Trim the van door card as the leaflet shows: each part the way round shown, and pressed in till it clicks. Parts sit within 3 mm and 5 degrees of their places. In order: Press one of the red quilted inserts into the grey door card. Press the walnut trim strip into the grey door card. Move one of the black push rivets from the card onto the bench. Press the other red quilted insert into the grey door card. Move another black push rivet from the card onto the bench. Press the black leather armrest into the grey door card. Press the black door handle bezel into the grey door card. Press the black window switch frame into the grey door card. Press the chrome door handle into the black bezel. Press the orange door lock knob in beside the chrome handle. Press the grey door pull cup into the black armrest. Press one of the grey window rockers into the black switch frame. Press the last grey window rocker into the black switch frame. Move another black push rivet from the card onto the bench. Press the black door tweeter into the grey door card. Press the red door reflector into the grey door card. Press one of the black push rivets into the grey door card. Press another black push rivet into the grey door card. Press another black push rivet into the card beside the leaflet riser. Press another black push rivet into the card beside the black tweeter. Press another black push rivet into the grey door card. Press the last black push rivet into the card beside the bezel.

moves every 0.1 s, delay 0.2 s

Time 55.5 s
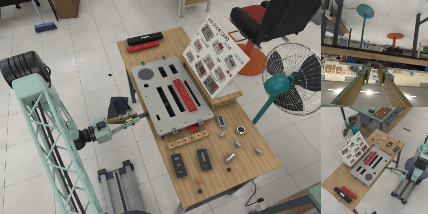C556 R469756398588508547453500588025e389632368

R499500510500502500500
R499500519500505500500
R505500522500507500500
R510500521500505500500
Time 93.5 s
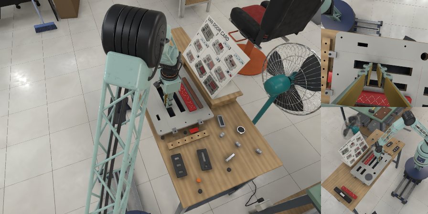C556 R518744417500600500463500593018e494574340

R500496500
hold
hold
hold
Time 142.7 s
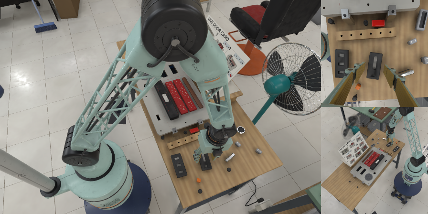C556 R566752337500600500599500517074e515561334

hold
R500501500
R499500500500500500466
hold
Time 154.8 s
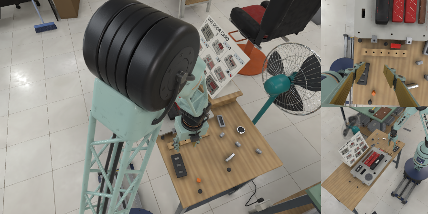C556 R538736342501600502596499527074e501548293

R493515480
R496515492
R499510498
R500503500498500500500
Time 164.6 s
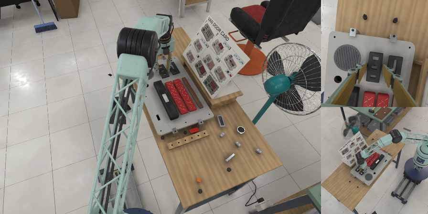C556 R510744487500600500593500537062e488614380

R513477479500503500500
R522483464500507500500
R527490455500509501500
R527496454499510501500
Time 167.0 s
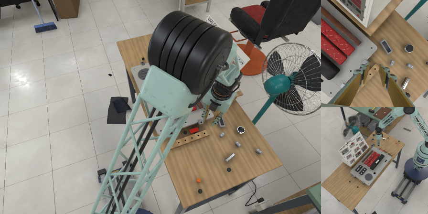C556 R576734378499600502580501441038e523565315

R528500454498511500500
R528500454498511500500
R529501454498510499500
R527504456498509499500
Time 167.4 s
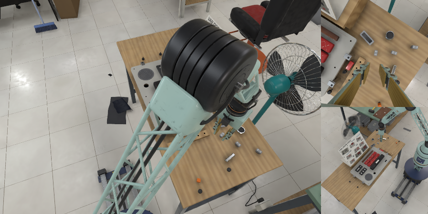C556 R588735358499600501569502428038e530563304

R523511463498507499500
R518517472498505499500
R510518485
R504516495
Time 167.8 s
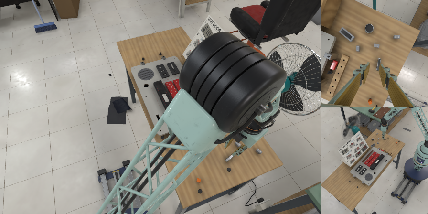C556 R598739342499600501561502421038e537564296

R501509500
hold
hold
R500500500
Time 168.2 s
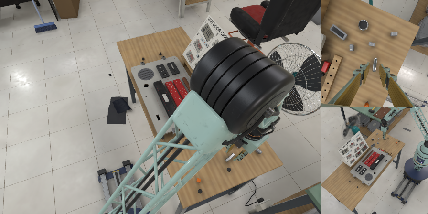C556 R599743340499600500560500420038e539566298

hold
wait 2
R500510499
R500520498
R500523499
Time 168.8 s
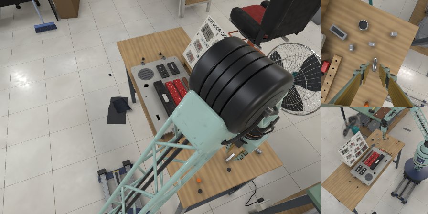C556 R599743340500600500561500420038e540567299

R499518499
R500513500
R500508500
R500503500
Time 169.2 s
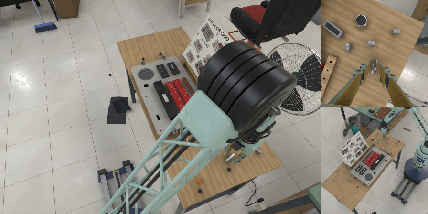C556 R599753340500600500561500420038e545571302

R500502500
hold
R500500500500500500469
hold
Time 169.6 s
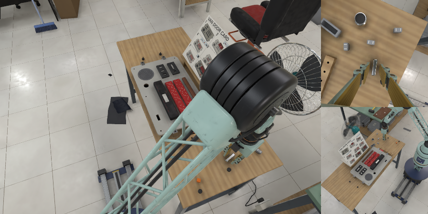C556 R599754340500600500561500420038e545571302

hold
hold
hold
hold
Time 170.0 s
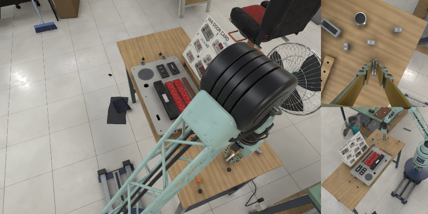C556 R599754340500600500561500420017e545571302

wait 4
R500486501
R499472504
R494461513500499500500
R489461524499497500500
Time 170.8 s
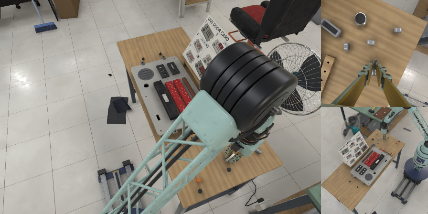C556 R599750340500600500560500420017e542568300

R483466536499493501500
R480476545500491501500
R478485549500490501500
R477490551501489501500
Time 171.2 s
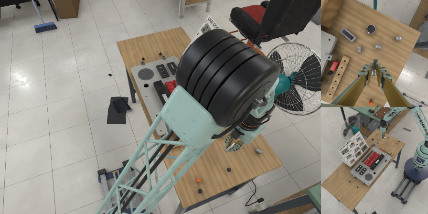C556 R594734352501600499566499425017e530563302

R477496552501488501500
R476499551502488501500
R476500551502488501500
R477500551502487501500
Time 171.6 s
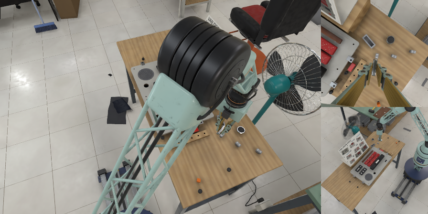C556 R582730377501600498579498439017e524565314

R477502552502486501500
R477501552502486501500
R477501551502487501500
R477501551502486501500
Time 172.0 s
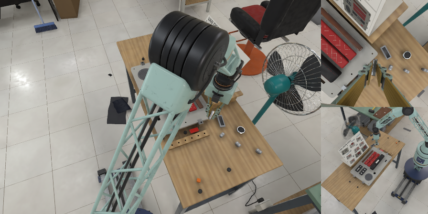C556 R573730396500600498589499453017e520571326

R476502551502486501500
R476502552502486500500
R477501551502486500500
R478501551502486500500
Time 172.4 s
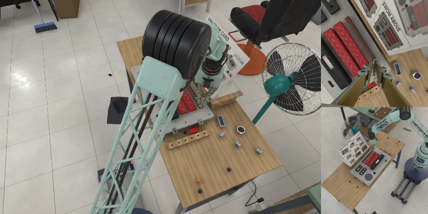C556 R563730418500600498596499473017e515578339

R478502552502486501500
R476501552502486501500
R477501552502486500500
R477501551502487500500
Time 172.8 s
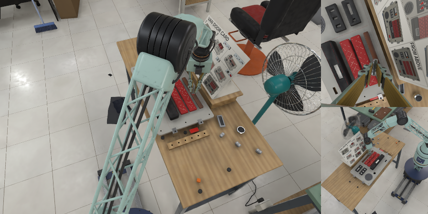C556 R553730441500600498600500494017e510587352

R477502552502487501500
R477502551502487501500
R477502552503488500500
R477502552503489500500
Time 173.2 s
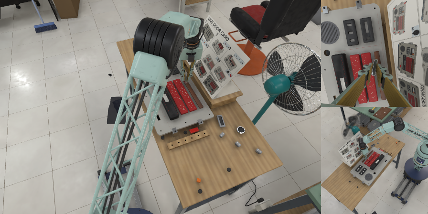C556 R543730463500600497599501514017e505600365

R477502551502489500500
R477503550502490500500
R480508545502492500500
R484513537502494500500
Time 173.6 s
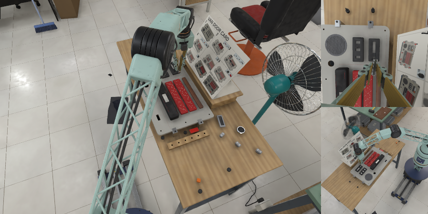C556 R532730485500600498595501530017e500617379

R491517523
R497517509
R501511502
hold
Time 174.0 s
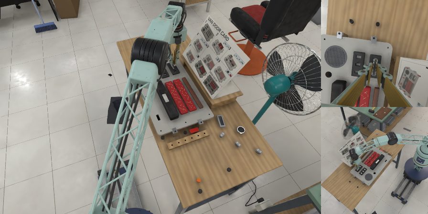C556 R526736498501600498593500537017e497630387

hold
hold
R500500500500499500500
R501502499
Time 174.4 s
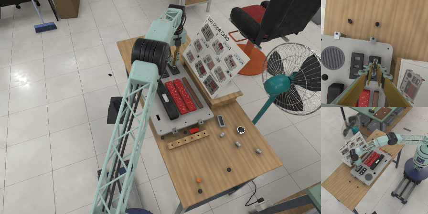C556 R526737498500600500593500537017e498629386

R501503499
R501504500
R500504500
R500505500
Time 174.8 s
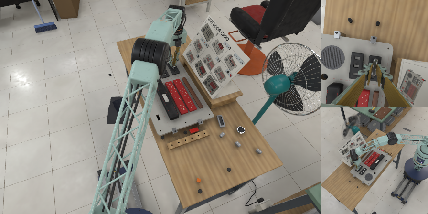C556 R527738498500600500593500538017e498629386

R500505500
R501507500
R501507500
R501504500
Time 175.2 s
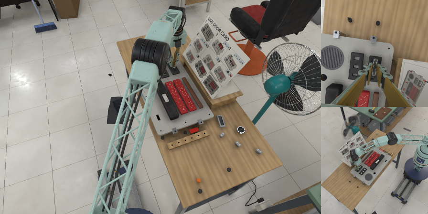C556 R526740498500600500593500538017e498630386

hold
hold
R500500500
hold
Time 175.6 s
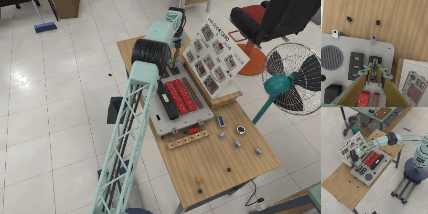C556 R526741498500600500593500538017e498630387

hold
hold
R500500500
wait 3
R500500500500500500514
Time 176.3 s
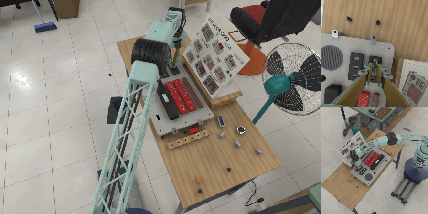C556 R526741498500600500593500538017e498630386

R500500500500500500513
hold
hold
R500498500
R501487498
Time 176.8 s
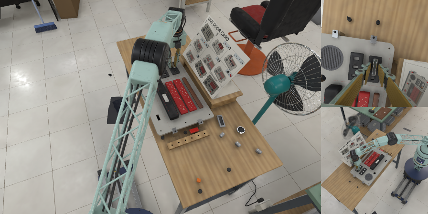C556 R526741498500600500593500538030e498630386

R502478493500500500508
R504477476500501500500
R507484461500503500500
R508489450500504501500
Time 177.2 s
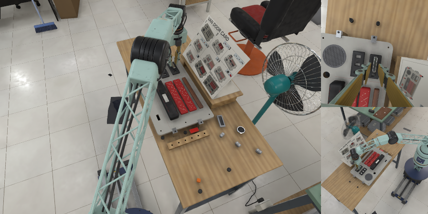C556 R527734493500600500593500537033e498621382

R508495446500504501500
R508499445499504500500
R508498445498505500500
R509498445497505500500
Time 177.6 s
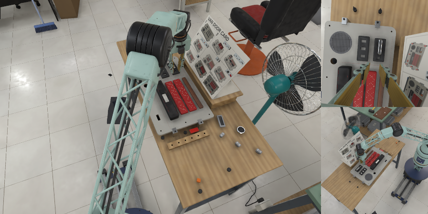C556 R531731470500600502595499531038e499598366

R509499444497505501500
R508499445498506501500
R509500446498506500500
R508499446497506500500
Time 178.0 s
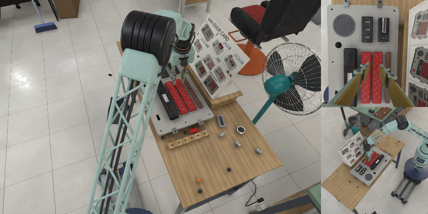C556 R535731446500600502597500523038e501583351

R509499445497506500500
R509499445497506501500
R509499446497506501500
R509500446498506500500
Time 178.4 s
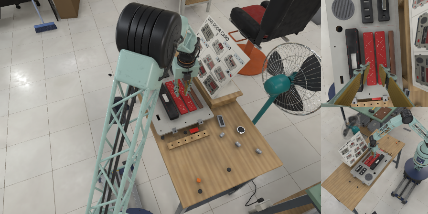C556 R538731422500600502599500514038e502571337

R509500445498506500500
R509499446497506500500
R509500446497506500500
R509500446497506500500
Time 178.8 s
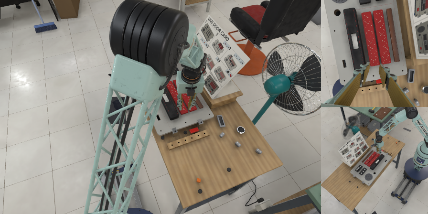C556 R542731398500600502600500505038e504562323

R509499445498506500500
R509500446497506500500
R509499445497506500500
R509500446497506500500
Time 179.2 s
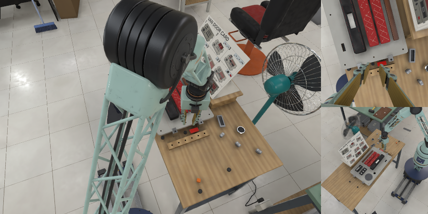C556 R546731373500600502600500496038e505556309

R508500445498506500500
R509500446498505500500
R509500445497505500500
R509500446497505500500
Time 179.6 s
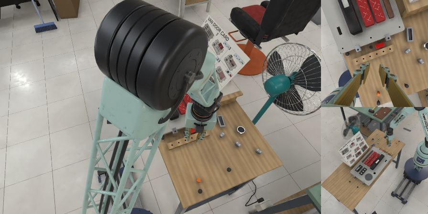C556 R550731349499600502599501487038e506550295

R509500445497505499500
R510503446497505499500
R509508447497504500500
R508516456497503500500
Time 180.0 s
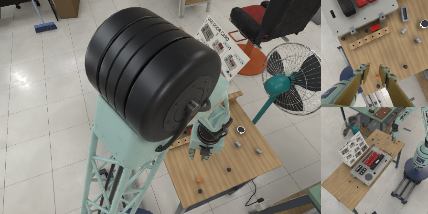C556 R553731325500600502598501479038e507547283

R505522466497502499500
R504524482
R503520494
R501512500
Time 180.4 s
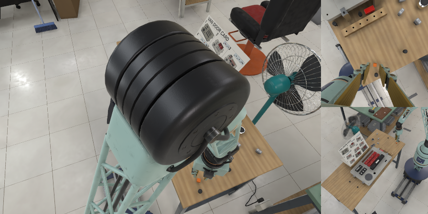C556 R556740310499600502597501476038e514549280

hold
hold
hold
hold
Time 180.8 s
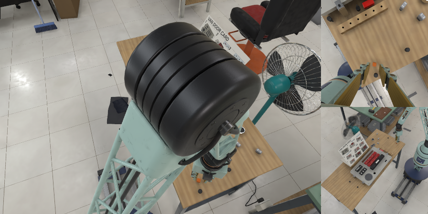C556 R556743310500600500597500476038e517550283

hold
R501510500
R501519501
R501522501
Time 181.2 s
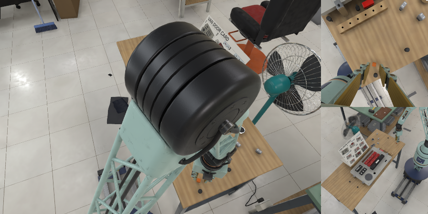C556 R556744310500600500597500476038e518551284

R499518500
R500514500
R500509500
hold
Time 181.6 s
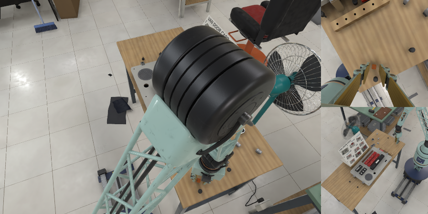C556 R556753311500600500597500476038e526556289

R500501500
hold
R500501500500500500469
hold
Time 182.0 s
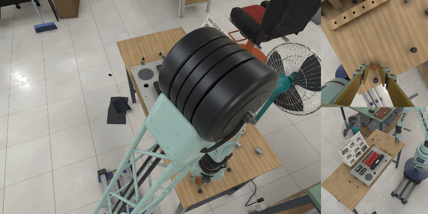C556 R556754311500600500597500476038e527557290

hold
hold
hold
hold
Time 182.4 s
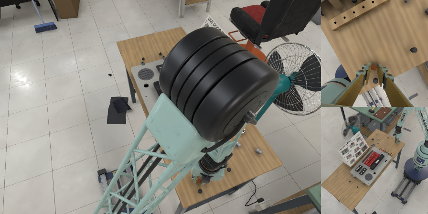C556 R556754311500600500597500476017e527557290

hold
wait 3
R500487500
R499473503
R498462513
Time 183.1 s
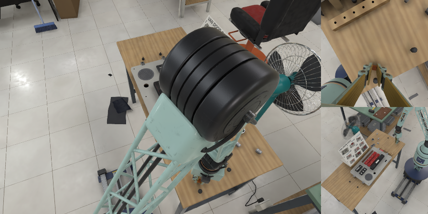C556 R556752311500600500597500476017e525555289

R498462525500499500500
R495467537499497501500
R494476546500496501500
R494485552501495502500
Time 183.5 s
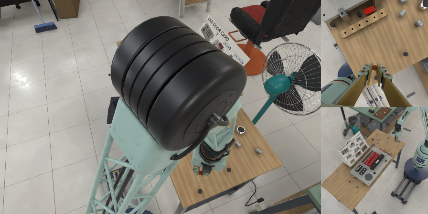C556 R555736320501600499598499478017e510548284

R493490553502495502500
R493495554502495501500
R493498554502494501500
R493500554503494501500
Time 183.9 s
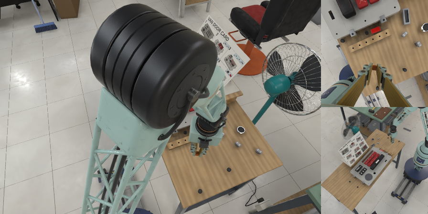C556 R552731342501600497599499485017e506550293

R492501554503494501500
R492500555503494501500
R493501555502494501500
R493501554502494501500
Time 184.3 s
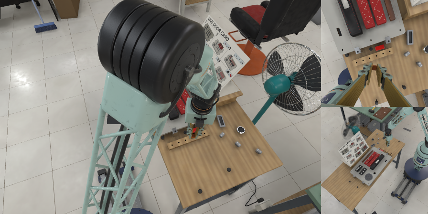C556 R548730366500600498600499494017e505554306

R492502555503494500500
R492502555503493500500
R493501555502493500500
R493501554502494501500
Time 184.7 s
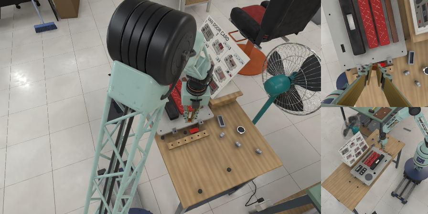C556 R545730389500600498600500503017e504561319

R492501554502494501500
R493502554503493500500
R493502555503493500500
R493502555502494500500
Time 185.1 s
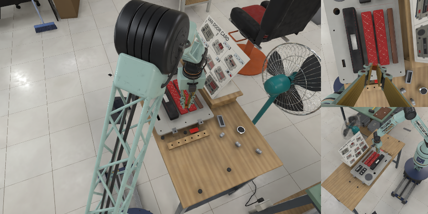C556 R542730412500600498599500513017e504569333

R492501555502494500500
R492502554502494500500
R493501553503494500500
R493502554503494500500
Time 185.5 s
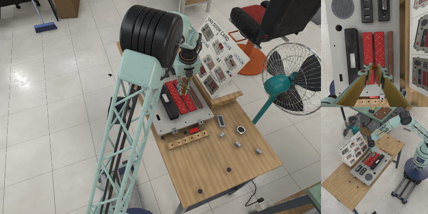C556 R538730435500600497598501522017e503579347

R493502554503495500500
R493502555502495500500
R492502554502495500500
R492502554502495500500
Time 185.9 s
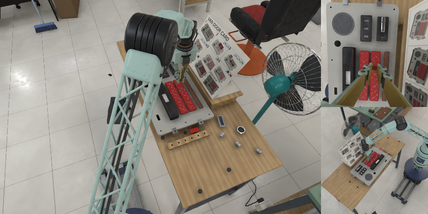C556 R535730462499600497595501531017e502593361

R493504553503496500500
R494509547503496500500
R495513537
R498516522
